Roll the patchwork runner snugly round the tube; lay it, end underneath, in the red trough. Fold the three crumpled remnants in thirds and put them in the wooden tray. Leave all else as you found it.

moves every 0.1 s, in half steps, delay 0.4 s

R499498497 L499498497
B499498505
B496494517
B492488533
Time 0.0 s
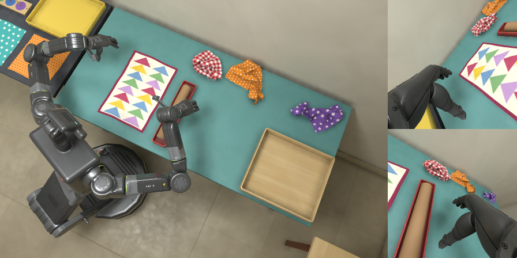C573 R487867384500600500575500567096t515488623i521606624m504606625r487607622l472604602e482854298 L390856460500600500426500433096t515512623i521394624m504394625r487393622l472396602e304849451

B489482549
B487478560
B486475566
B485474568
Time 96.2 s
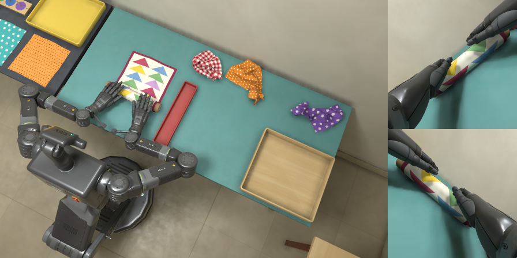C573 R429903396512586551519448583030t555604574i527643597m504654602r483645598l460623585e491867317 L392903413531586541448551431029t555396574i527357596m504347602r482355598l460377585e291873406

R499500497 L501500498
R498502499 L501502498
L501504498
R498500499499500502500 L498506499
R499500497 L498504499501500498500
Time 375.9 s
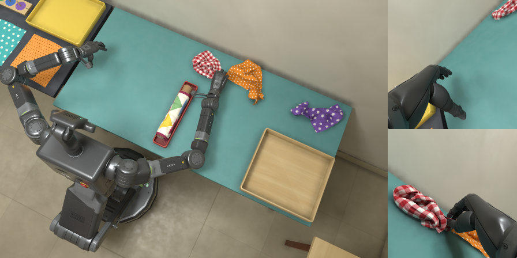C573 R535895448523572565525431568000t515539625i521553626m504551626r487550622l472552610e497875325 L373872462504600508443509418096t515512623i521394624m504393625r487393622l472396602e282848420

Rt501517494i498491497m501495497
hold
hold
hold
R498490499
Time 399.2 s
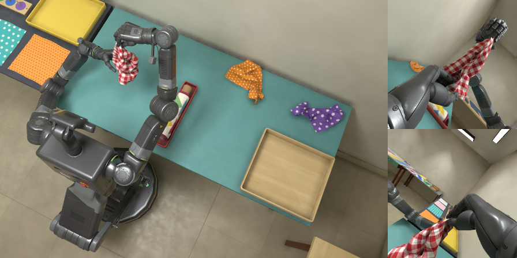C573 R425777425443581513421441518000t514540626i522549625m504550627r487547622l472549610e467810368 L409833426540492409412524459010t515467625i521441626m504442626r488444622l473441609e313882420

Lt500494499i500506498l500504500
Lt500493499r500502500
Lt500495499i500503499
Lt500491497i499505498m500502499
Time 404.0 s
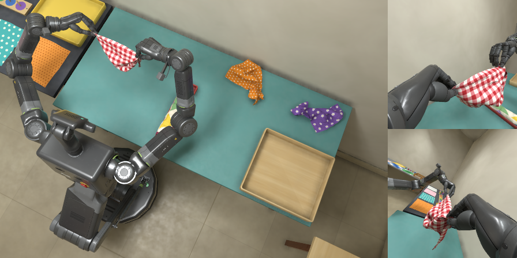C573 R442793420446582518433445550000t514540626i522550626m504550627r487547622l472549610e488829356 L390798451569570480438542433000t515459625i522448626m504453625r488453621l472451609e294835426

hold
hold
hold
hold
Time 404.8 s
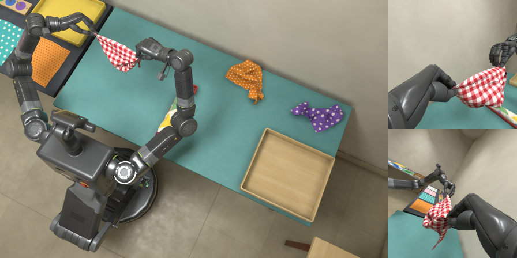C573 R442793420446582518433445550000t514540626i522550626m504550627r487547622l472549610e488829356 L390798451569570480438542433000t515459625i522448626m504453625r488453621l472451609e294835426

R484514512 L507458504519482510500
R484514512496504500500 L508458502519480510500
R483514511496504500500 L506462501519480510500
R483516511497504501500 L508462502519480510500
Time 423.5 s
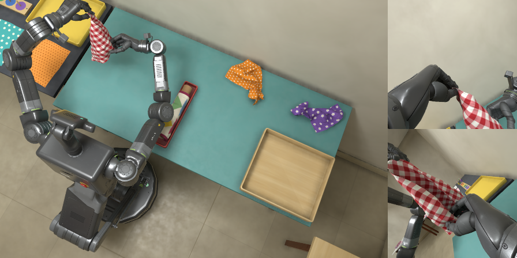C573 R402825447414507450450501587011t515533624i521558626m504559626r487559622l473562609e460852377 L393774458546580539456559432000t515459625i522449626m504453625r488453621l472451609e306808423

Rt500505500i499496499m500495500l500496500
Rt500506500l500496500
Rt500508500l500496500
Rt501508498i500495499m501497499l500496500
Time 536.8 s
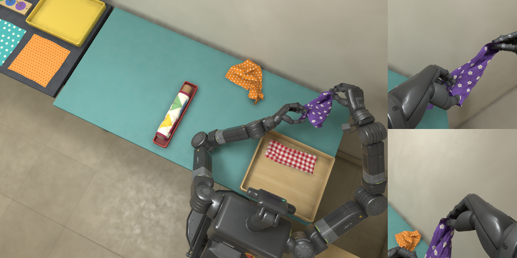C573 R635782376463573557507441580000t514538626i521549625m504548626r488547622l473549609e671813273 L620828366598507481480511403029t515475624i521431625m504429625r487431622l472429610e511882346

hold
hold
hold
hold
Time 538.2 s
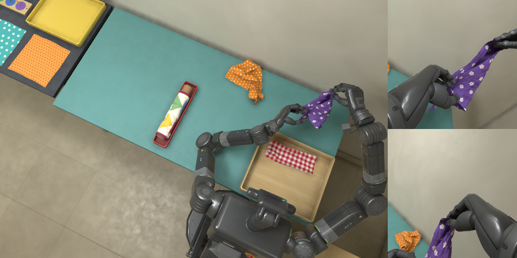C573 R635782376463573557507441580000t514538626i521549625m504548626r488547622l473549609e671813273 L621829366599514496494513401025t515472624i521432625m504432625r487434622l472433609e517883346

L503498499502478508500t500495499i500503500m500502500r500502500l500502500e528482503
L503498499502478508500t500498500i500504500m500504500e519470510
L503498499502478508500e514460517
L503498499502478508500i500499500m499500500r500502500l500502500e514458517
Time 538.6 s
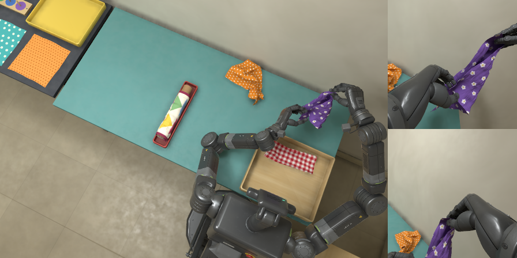C573 R635782375463573557507441580000t514538626i521549625m504548626r488547622l473549609e671813273 L622830366597521511508516402022t515471624i521433625m504434625r487435622l472433609e523881346

L502498501502480508500t500495499i500502500m500501500r500503500l500503500
L500498500502482508500t500498500i500504500m500503500r500501500l500501500
L501498498502486505500t500498500i500501500m500501500r500502500l500502500
L501498498501492503500t500501501i500501500m500502500r500499500l500499500
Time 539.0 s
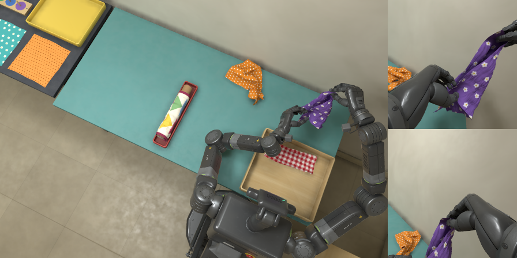C573 R635782375463573557507441580000t514538626i521549625m504548626r488547622l473549609e671813273 L623830367593526526522518404016t515468624i521436625m504437625r487438622l472436609e527876347

Lt500499500i500501500m500501500r500503500l501503500
L496498498500498500500t501494498i500504499m500502499r500504500l501504500
Lt500499500i500499500m500501500r500501500l500501500
Lt500502501i500500501r500497500l500497500
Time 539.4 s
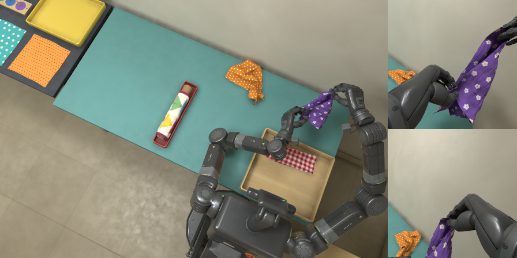C573 R635782375463573557507441580000t514538626i521549625m504548626r488547622l473549609e671813273 L623830367588530537531521407012t515466624i521438625m504439625r487440622l472438609e532871348

Lm500499501
Li500501500
hold
L498498499
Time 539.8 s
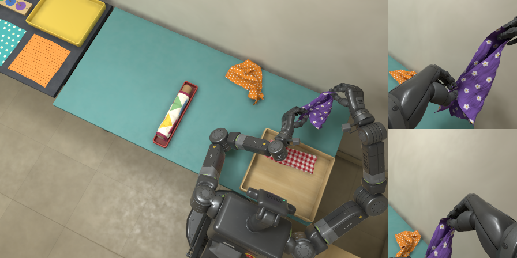C573 R635782375463573557507441580000t514538626i521549625m504548626r488547622l473549609e671813273 L623830367588530538533521408009t515464624i521439625m504440625r487442622l472440609e533871348

hold
hold
hold
L496498500500504500500t500502500i500499500m500499500r500499500l500499500
L495496502498510499500t500503500i500498500m500498500r500498500l500498500e480500507
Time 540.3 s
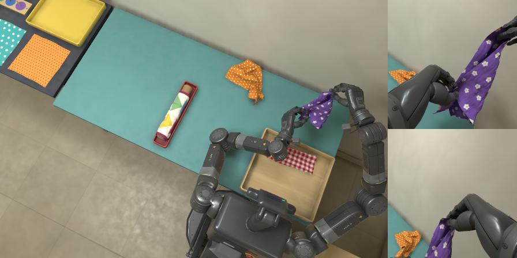C573 R635782375463573557507441580000t514538626i521549625m504548626r488547622l473549609e671813273 L624830367588530538533521408011t515466625i521440625m504439626r487439622l473437609e533871348

L493496505497516496500t500504500i500496500m500497500r500496500l500496500
L492496507497520496500t500502500i500498500m500498500r500498500l500498500
L494498508497524496500t500504500i500496500m500496500r500496500l500496500
L494496508497524496500t500502500i500498500m500498500r500498500l500498500
L494496508497524496500t500505500i500495500m500495500r500495500l500495500
L495496509497524496500t500502500i500498500m500498500r500498500l500498500e460500508
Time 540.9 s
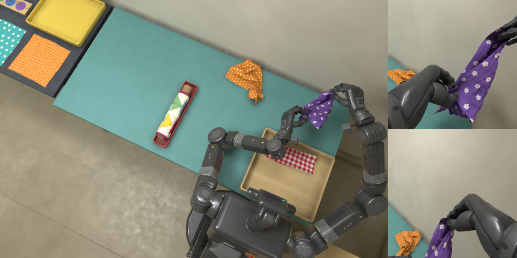C573 R635782375463573557507441580000t514538626i521549625m504548626r488547622l473549609e671813273 L623830368590530532527520406016t515469625i521438625m504437626r487437622l472435609e530871349

L497498510497524496500t500506500i500494500m500494500r501495500l500494500
L497496510497524496500t500502500i500498500m500499500r501499500l500498500
L497496510497524496500t500506500i500494500m500494500r500494499l500494500
L499496511497524496500t500502500i500499500m500499500r500498499l500499500
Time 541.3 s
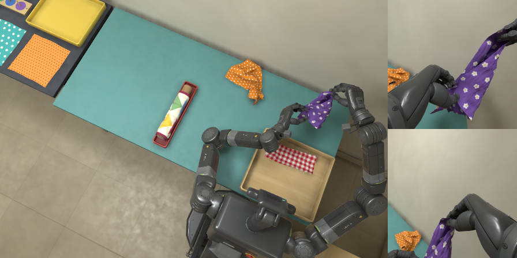C573 R635782376463573557507441580000t514538626i521549625m504548626r488547622l473549609e671813273 L623830369595528517512517402023t515473625i521434625m504434626r487433622l472431609e523873350

L500496509498522499500t500506500i500495500m500494500r500494500l500495500
L498496508498518499500t500502500i500499500m500499500r500499500l500499500
L497494505499514497500t500504500i500496500m500496500r500496500l500496500
L498496504499510497500i500497500
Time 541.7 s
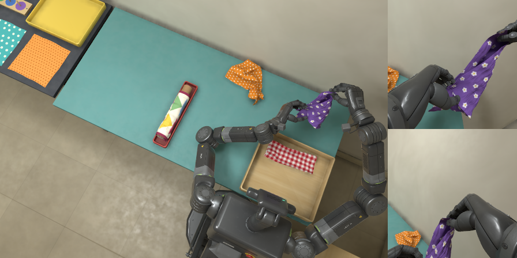C573 R635782376463573557507441580000t514538626i521549625m504548626r488547622l473549609e671813273 L623829370597526500496515401033t515477625i521429625m504429626r488429622l472426609e516873351

hold
L498496499500502500500
hold
hold
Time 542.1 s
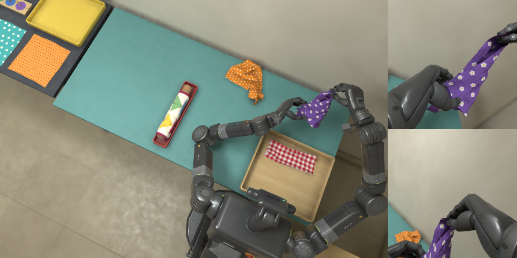C573 R635782376463573557507441580000t514538626i521549625m504548626r488547622l473549609e671813273 L623829372596525487484514402041t515481625i521425625m504425626r488425621l472423609e511871352

hold
hold
hold
hold
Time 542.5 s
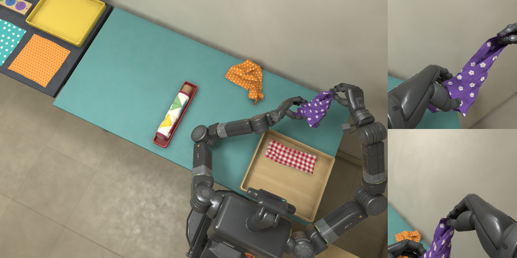C573 R635782376463573557507441580000t514538626i521549625m504548626r488547622l473549609e671813273 L623829372596524485481514403045t515483625i521423625m504423626r488422621l472421609e511871352

hold
hold
hold
L499498502498504499500t500498500m500501500r500503500l500503500
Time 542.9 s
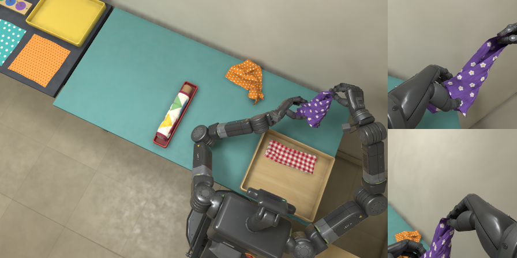C573 R635782376463573557507441580000t514538626i521549625m504548626r488547622l473549609e671813273 L623829372596524485481514403045t515483625i521423625m504423626r488422621l472421609e511871352

L498498504498506499500t501493499i500503500m500502499r500506500l500506500
L497498505497506501500t500497500i500502500m500503500r500502500l500501500
L498496504497506501500t500495500i500505500m500505500r500505500l500504500
L500496504499506502500i500505500m500505500r500503500
L499496506500508500500t500496500i500505500m500506500r500505500l500505500
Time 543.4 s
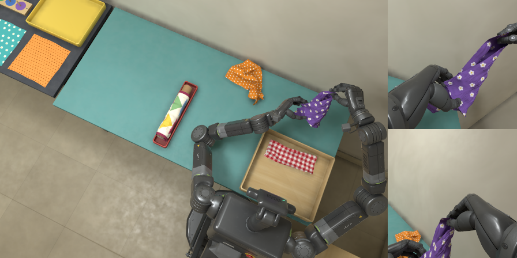C573 R635782376463573557507441580000t514538626i521549625m504548626r488547622l473549609e671813273 L623829372596524484480514403045t515483625i521423625m504423626r488423621l472421609e511871352

L499496506498508499500t500497500i500505500l501504500
L499496506498506499500t500497500i500501500m500501500r500505500l501505500
L500496504497506501500t500492498i500504499m500502499r500505500l500505500
L498498504497506501500t500496500i500504500m500505500l500504500
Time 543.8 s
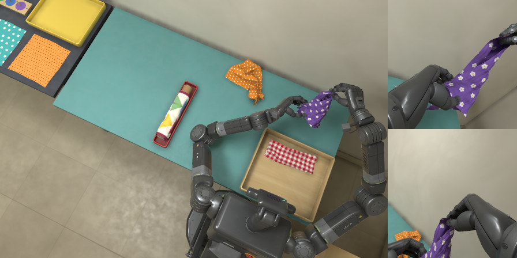C573 R635782376463573557507441580000t514538626i521549625m504548626r488547622l473549609e671813273 L623829373595524479476512404034t515477624i521428625m504428625r488429621l472427609e509870352

L500498504497506501500t500497500r500503500l500503500
L500498504500506500500t500499501i500503501m500505501r500504500l500504500
L500496504500504500500t500497500i500504500m500505500
L500498504500504500500t500496500i500505500m500506500r500505500l500505500
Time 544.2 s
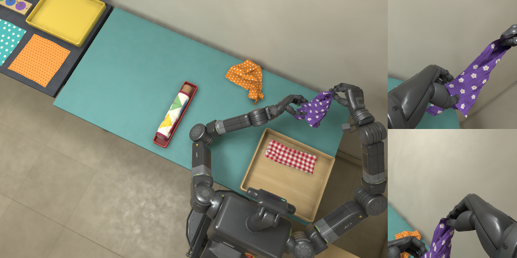C573 R635782376463573557507441580000t514538626i521549625m504548626r488547622l473549609e671813273 L623828375594524475471511405025t515472624i521432625m504432625r488434621l473433609e509868353

L500498504499504502500t500496500i500506500
L502498505499504502500t500496500i500505500m500505500r500505500l500505500
Lt500496500i500506500m500506500r500505500l500506500
L501498503498504499500t500496500i500506500m500506500r500505500l500506500e498492504
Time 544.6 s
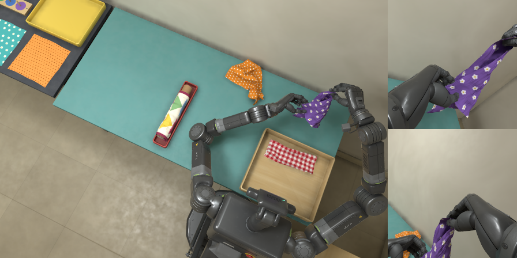C573 R635782376463573557507441580000t514538626i521549625m504548626r488547622l473549609e671813273 L623829376593524471468510406016t515469624i521437626m504439626r488439621l472437609e508867353

Lt500496500i500506499m500506499r500505500l500506500
Lt500496500i500507499m500506499r500505500l501506500
Lt500495500r500505500
Lt500494500i500505499
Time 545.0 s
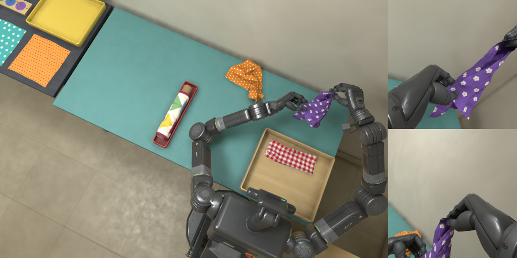C573 R635782376463573557507441580000t514538626i521549625m504548626r488547622l473549609e671813273 L623829377592524468465509407004t515464624i521444626m504445626r488445622l472443610e508866354

hold
Lt500492497i499505498m500502499
Lt501488495i498508497m501504498
Lt501484494i498510496m501505498
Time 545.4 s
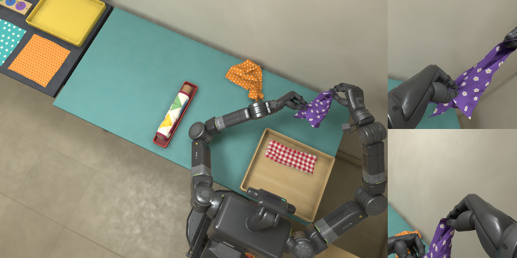C573 R635782376463573557507441580000t514538626i521549625m504548626r488547622l473549609e671813273 L623829377591524467464508407000t515462625i522449626m504452626r488451622l472451610e508865354

hold
hold
hold
hold
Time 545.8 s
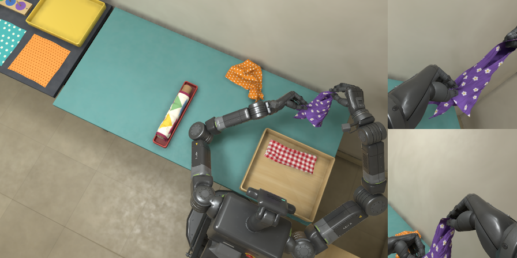C573 R635782376463573557507441580000t514538626i521549625m504548626r488547622l473549609e671813273 L623829377591524467464508407000t515461625i521449626m504452625r488453622l473451610e508865354

R499500497497500501500 L494488499504500505500
R499502497497502501500 L486478501509500509500
R500504496495506502500 L475462505515500515500
R501506494493508501500 L468454505519500519500
R501506494491508500500 L465448506520500522500
R501508494490508502500 L466448504520500522500
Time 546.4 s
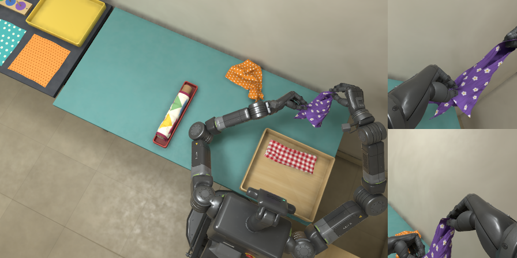C573 R635782376463573557507441581000t514538626i521549625m504548626r488547622l473549609e671813273 L623828377591525467464509407000t515461625i521449626m504453626r488453622l473451610e508864354

R501510494489508503500 L468448505518500521500
R503512495487510502500 L467448507516498520500
R503512495486510501500 L468448505514498521500
R501512494486510501500 L468448505514496521500
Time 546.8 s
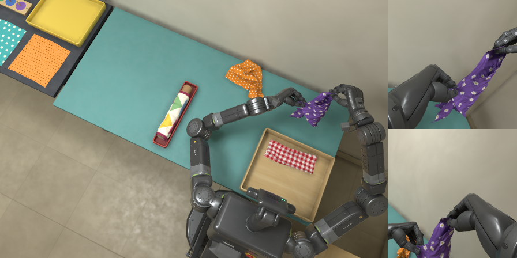C573 R635784375465576555511445583000t514538626i521549625m504548626r488547622l473549609e671812272 L618821379587539471463515408000t515461625i521449626m504453626r488453622l473451610e505854357

R502514492486510504500 L468448505516496520500
R502514492486510504500e496486495 L469450506515498519500
R502512492486508504500e496488495 L472454505513498518500
R503510495487508502500 L475458505512498516500
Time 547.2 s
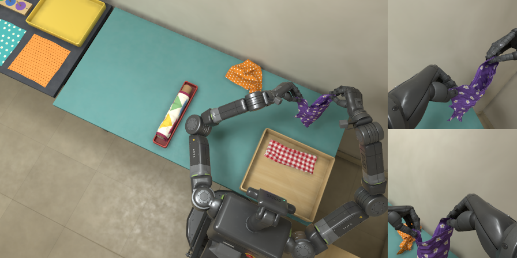C573 R636786374467580550517453586000t514538626i521549625m504548626r488547622l473549609e671810272 L611812381581554477461519410000t515461625i521449626m504453626r488453622l473451610e504843358

R502508496490506502500 L481468501510498512500
R500506496493504501500 L486478501507498508500
L493486501
hold
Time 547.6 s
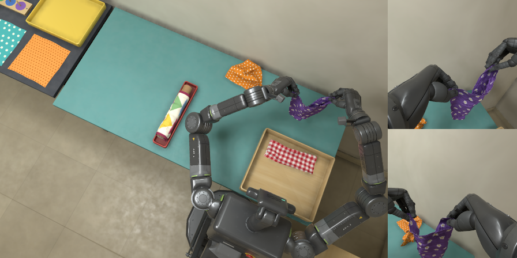C573 R637790373468583545524461589000t514538626i521549625m504548626r488547622l473549609e670807271 L605803383573567484460523411000t515461625i521449626m504453626r488453622l473451610e504832357

hold
hold
hold
hold
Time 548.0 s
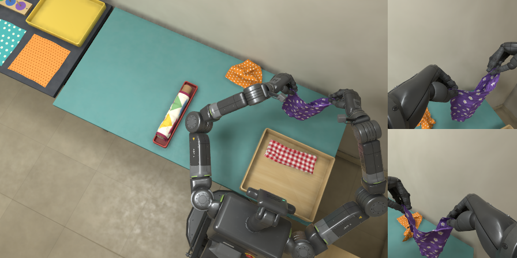C573 R637791372468585541527466590000t514538626i521549625m504548626r488547622l473549609e669806272 L602798383568572488459524412000t515461625i521449626m504453626r488453622l473451610e504827357

hold
hold
hold
hold
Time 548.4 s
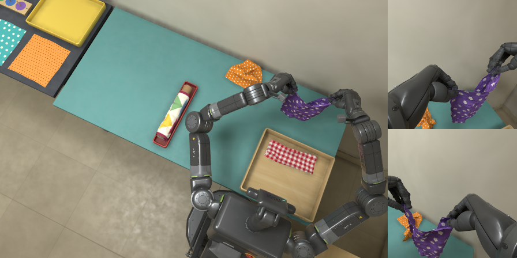C573 R637791372468585541527466590000t514538626i521549625m504548626r488547622l473549609e669806272 L602798383568572488459524412000t515461625i521449626m504453626r488453622l473451610e504827357

hold
hold
hold
hold
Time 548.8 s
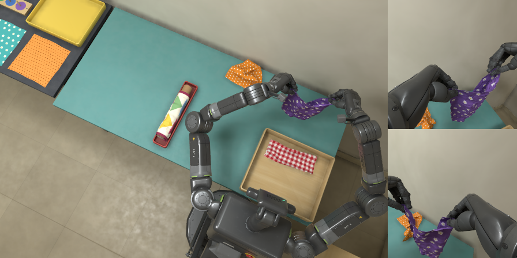C573 R637791372468585541527466590000t514538626i521549625m504548626r488547622l473549609e669806272 L602798383569572488459524412000t515461625i521449626m504453626r488453622l473451610e504827357

hold
hold
hold
hold
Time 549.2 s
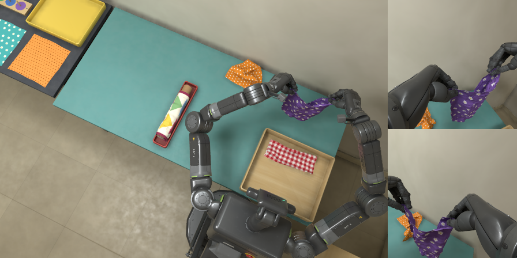C573 R637791372468585541527466590000t514538626i521549625m504548626r488547622l473549609e669806272 L602798384569572488459524412000t515461625i521449626m504453626r488453622l473451610e504827357

hold
hold
hold
hold
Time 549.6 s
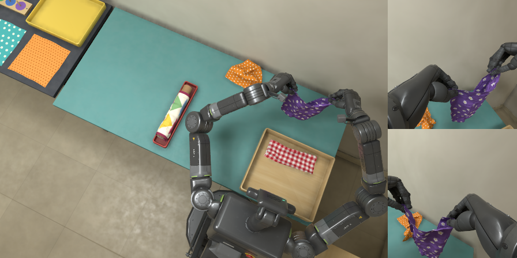C573 R637791372468585541527466590000t514538626i521549625m504548626r488547622l473549609e669806272 L602798384569572488459524412000t515461625i521449626m504453626r488453622l473451610e504827357

R499498497500502500500 L499496497501500503500
R499498497497502501500t502515495i500493497m500497498r500501500l500501500 L499492497503500504500
R500500496496502503500t502506497i500503500m500504499r500506500l498507501 L498488495503500504500
R502500496495504502500t501505498i500502500r500505500l499505500 L498486495504498505500
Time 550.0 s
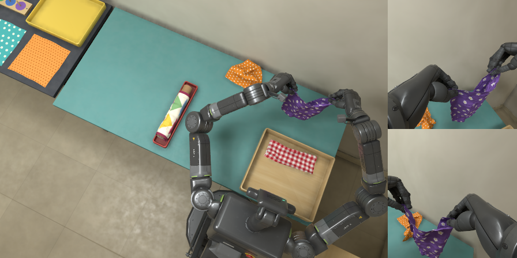C573 R637791372468585541527466590000t514538626i521549625m504548626r488547622l473549609e669806272 L602798384569572488459524412000t515461625i521449626m504453626r488453622l473451610e504827357

R504502493495504502500t501498499i500511501m500509500r500510500l500508500 L497484496504498505500
R506504489495504502500t502502499i500507500m500504500r500503500l501503499 L497482496505498507500
R512510482495504504500t501496499i500510498m500507500r500506500l501506500 L500476496509498509500
R519514474497504505500t500498500i500503499m500502500r500502500l500503500 L502470492511498513500
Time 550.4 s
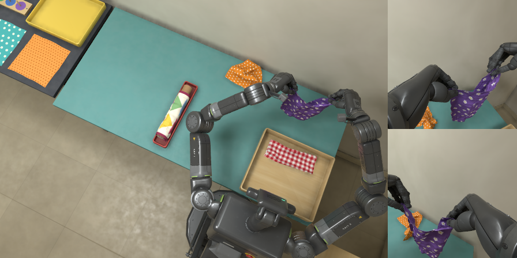C573 R637792372468586540529468590000t514537625i521549625m504550625r488550622l471553610e669806272 L601797383567574489459525412000t515461625i521449626m504453626r488453622l473451610e505825356

R527518462502504505500t500493500i500506500m500507500r500507500l500508500 L503464490517498516500
R528522456503502506500t500496500i500503501m500504500r500504500l500505500 L503460490517498518500
R521530452503500506500t500491500i500507500m500509500r500509500l500509500 L503462490515498515500
R511534454506498506500t500488500i500511500m500512500r500510500l500511500 L502468492511498513500
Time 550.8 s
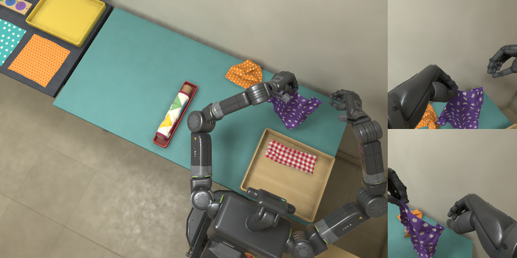C573 R639793370468587538532472591006t515537624i521559625m504557625r488557622l472559609e669806271 L601794383563578494459526413000t515461625i521449626m504453626r488453622l473451610e507821356

R503540456506498506500t500485500i500514500m500514500r500514500l500513500 L500474496510498510500
R496542457508496506500l500510500 L500478496510500510500e509468487
R491544457509496505500 L500482496509500509500e508474489
R491544454509496505500 L498482495507498508500
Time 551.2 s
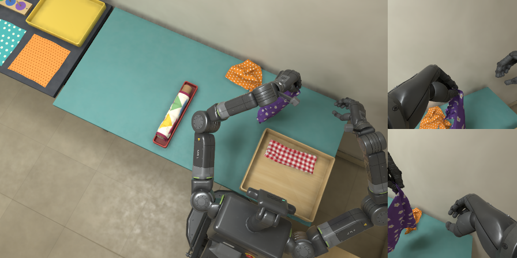C573 R644798362465584540534471590021t515529624i521565625m504565625r488566622l472568609e677812263 L602787382554584503457530415000t515461625i521449626m504453626r488453622l473451610e511813353

R491544454509496505500 L499482493507498508500
R490544456508496506500 L501484494509500509500
R490542460506496506500e517530448 L500484496507500508500
R491534466505496503500 L499486497505498507500
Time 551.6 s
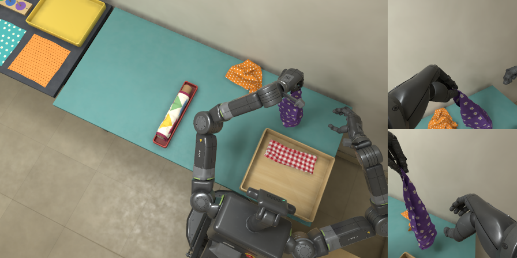C573 R643807354461580545533467588046t515516624i521577625m504577625r487577622l472580609e684820254 L602783382548587508455532417000t515461625i521449626m504453626r488453622l473451610e513807350

R494526474504496502500 L499490497503498506500
R494518481504498502500 L499492497504500505500
R497508489
R496502495
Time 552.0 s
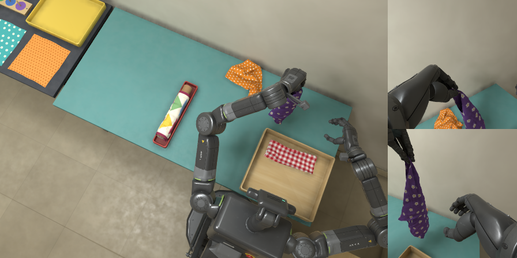C573 R642816345457576548533464587046t515516624i521577625m504577625r487577622l472580609e688827243 L602780381542590513453533418000t515461625i521449626m504453626r488453622l473451610e516803348

hold
hold
hold
hold
